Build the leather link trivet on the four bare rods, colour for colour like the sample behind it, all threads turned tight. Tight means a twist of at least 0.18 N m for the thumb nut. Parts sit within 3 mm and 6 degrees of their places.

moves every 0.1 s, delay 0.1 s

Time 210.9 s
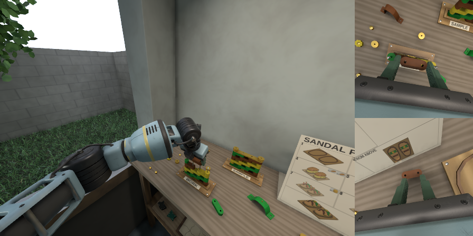C526 R658623266530592525564500423028e638565175 L522603353526592530578498438058e438566306

L499504500
L500504500
L501504500
L501505500
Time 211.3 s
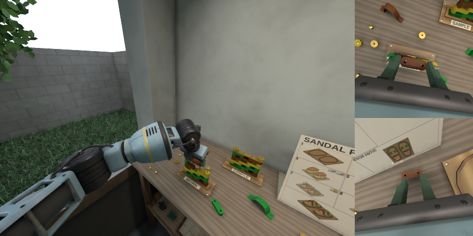C526 R658623266530592525564500423028e638565175 L522605353526592530578499438058e437567305

L500506500
L500506500
L500505500
L500503500
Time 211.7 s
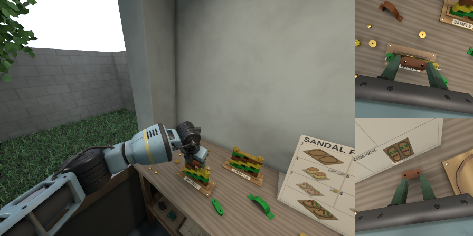C526 R658623266530592525564500423028e638565175 L522608353526592530578498438058e437568305

hold
hold
R500503501500500500540 L499507500
R500505503500500500540 L499513500
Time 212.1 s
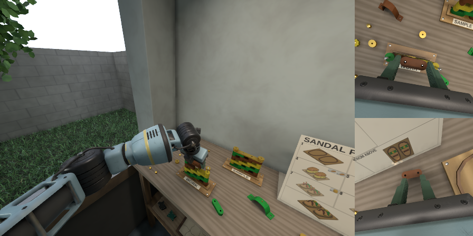C526 R658623266530592525564500423028e638565175 L522608353526592530578498438058e437568305

R500508504500500500540 L500513500
R501510505500501500527 L500509500
R502513505e505489510 L500505500
R502514505e506485512 L500502500
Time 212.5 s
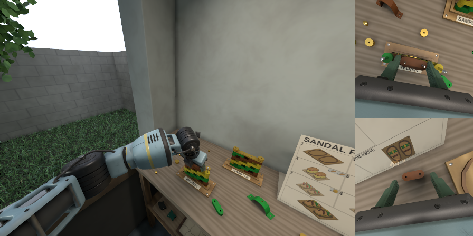C526 R659627268530592525563500422074e639564177 L522613353526592530578499438058e437570305

R503515504e505487511
R504515504e504492511
R504511504e503495509
R503509502e502497506
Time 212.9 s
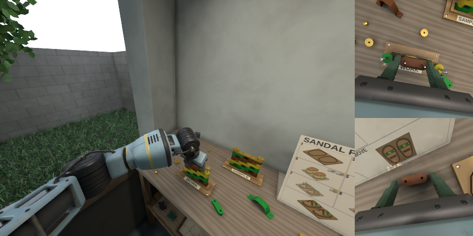C526 R660634270531592525563500422074e641558183 L522613353526592531578499438058e437571305

Re501498503
hold
hold
hold
R500500500500500500460 L500501500500500500510
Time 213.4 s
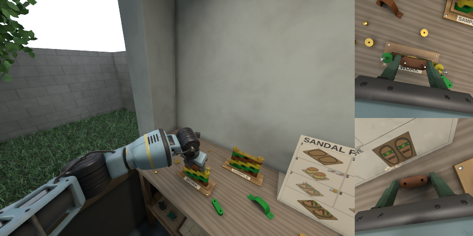C526 R661635270531592525563500422074e641558184 L522613353526592531578499438058e437571305

R500500500500500500460 L500501500500500500508
R500500500500500500460
R500500500500500500460
R500500500500500500490 L500499500
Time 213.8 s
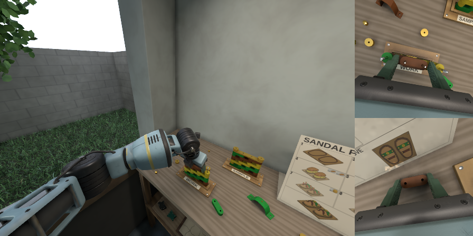C526 R661635270531592525563500422058e641558184 L522614353526592531578499438066e437571305

R500500500500500500490
R500495500500500500490 L500494500
R500485500 L500484500
R497474502 L500469500
R491466506 L500457500
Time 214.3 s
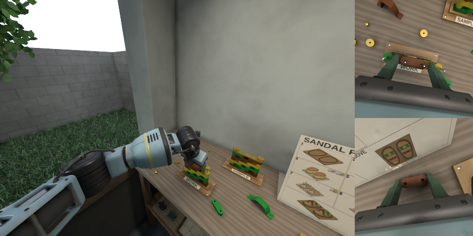C526 R661630270531592525563500422058e641558182 L522609353526592531578499438066e437567305

R478468513500499501500 L487459495
R461476522500498501500 L466472486499500501500
R450484527500498501500 L448487479498500502500
R446488529499498501500 L441495476497500503500
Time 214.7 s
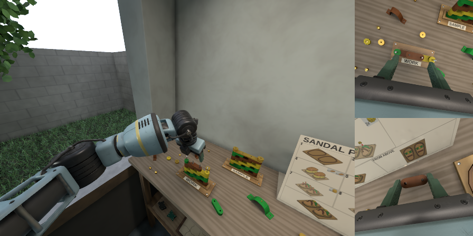C526 R648618277529592526564501423058e642556189 L512594349525592530578499438066e425562306

R447490529500498501500 L440501474496500503500
R447491529500497502500 L440502474496500503500
R447490529500497502500e502486550 L439502474496500503500
R447489529500497501500 L440502474496500503500
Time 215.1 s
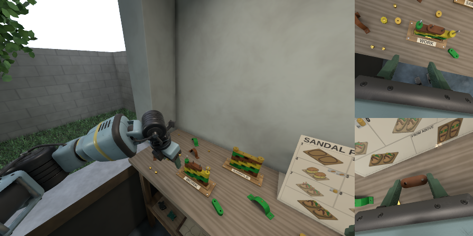C526 R628614287527593526566502425058e644552203 L490593339522594527578500438066e407563301

R448488530500497501500 L439502473496500503500
R447490529500497502500 L439502474497500503500
R447490529500497502500e485485553 L443502475497500502500
R447490529500497502500e480485553 L448502477497500502500
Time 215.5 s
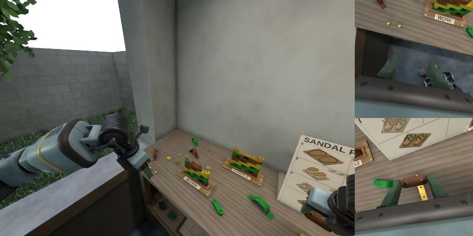C526 R602609301524593527570503429058e639544233 L461594326518596523578500438066e380562284

R447489529500497502500e475485552 L455501481
R448490529500497502500 L463501484
R448489529500497501500 L471500487
R447489529500497501500 L479500491
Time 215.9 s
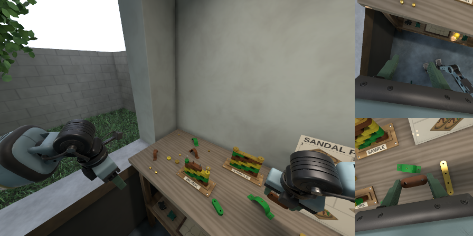C526 R582605312521594528573504431058e630540249 L445594318516596521578500438066e369560272

R447489529501497501500e462492541 L487501495
R448490529501497502500e459490537
R448490529 L499500499
R448490528500498501500
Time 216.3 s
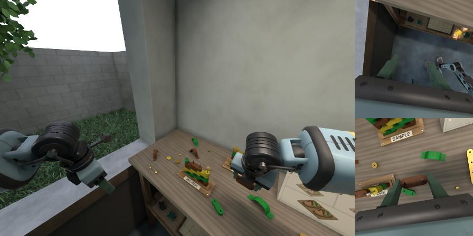C526 R556600326518594529575506435058e608536271 L438594316516596521578500438066e364558266

R451494526500498501500
R457497524500498501500
R463501521
R470504517
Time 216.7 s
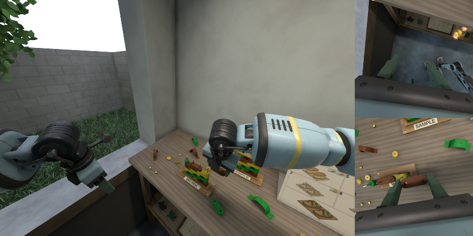C526 R536597336516594528577506436058e590537281 L438594316516596521578500438066e364559266

R476506513
R483506509
R491504506
R497502502
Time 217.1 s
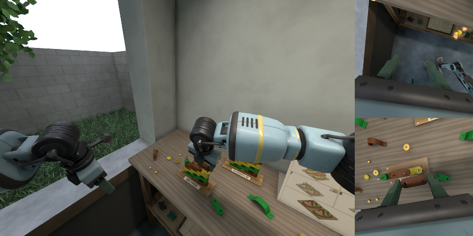C526 R526600341516594529577506437058e581539284 L438594316516596521578500438066e364559266

hold
R500500500
hold
hold
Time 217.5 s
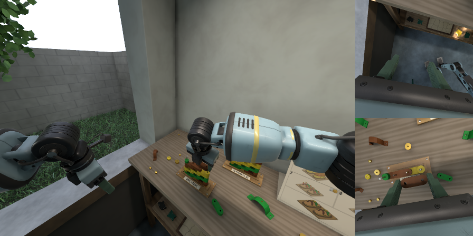C526 R526600342516594529577506437058e581539284 L438594316516596521578500438066e364559266

R501500501
R502500502
R504500504501500500500
R504500505
R504501504
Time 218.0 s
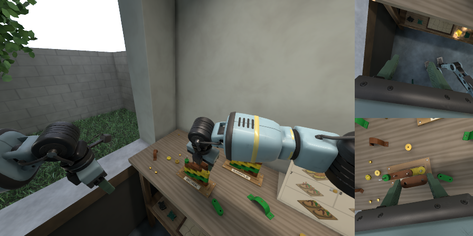C526 R527600343516594530577507437058e581539284 L438594316516596521578500438066e364559266

R504501504
R504500505
R503500505
R503502504
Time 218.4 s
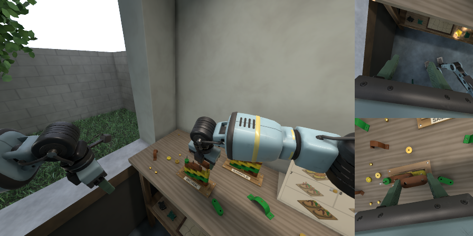C526 R529600345516594530577507437058e582540284 L438594316516596521578500438066e364559266

R502503503500501499500
R501503502
R500503501501500500500
R500503500
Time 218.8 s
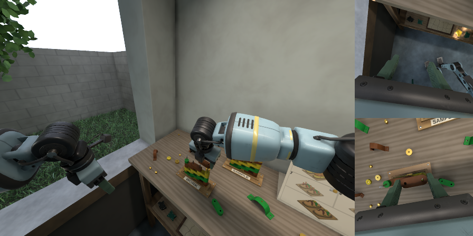C526 R529601346517594529576506436058e581540285 L438594316516596521578500438066e364559266

R500504499
R500504500
R501504500
R501503500
